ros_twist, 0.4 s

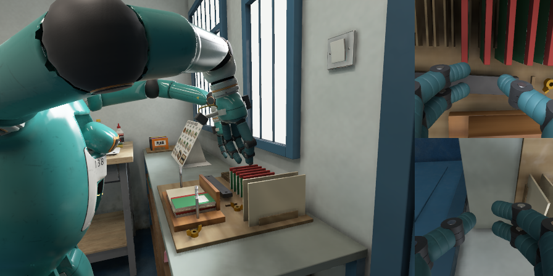R 496 -243 266, 27 0 -96, -6 100 -2, 15, tips 0 -17 145, 12 16 146, -12 15 146. L 608 182 174, 22 -8 -97, 3 -100 9, 27, tips 0 22 145, 12 -21 146, -12 -22 147. Base. Camera 286 -734 392, 24 96 -15, 97 -25 -4

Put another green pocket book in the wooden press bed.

right_twist: {linear: {x: 0.000, y: 0.000, z: 0.000}, angular: {x: 0.00, y: 0.00, z: 0.00}}
right_gripper: {position: 0.016}
right_thumb: {thumb_x: 0.000, thumb_y: 0.000, thumb_z: 0.000}
right_index: {index_x: 0.000, index_y: 0.000, index_z: 0.000}
right_middle: {middle_x: 0.000, middle_y: 0.000, middle_z: 0.000}
left_twist: {linear: {x: 0.090, y: 0.051, z: -0.092}, angular: {x: 0.08, y: -0.07, z: 0.04}}
left_gripper: {position: 0.014}
left_thumb: {thumb_x: 0.000, thumb_y: -0.015, thumb_z: -0.005}
left_index: {index_x: 0.000, index_y: 0.011, index_z: -0.002}
left_middle: {middle_x: 0.000, middle_y: 0.012, middle_z: -0.003}
cmd_vel: {linear: {x: 0.000, y: 0.000}, angular: {z: 0.000}}
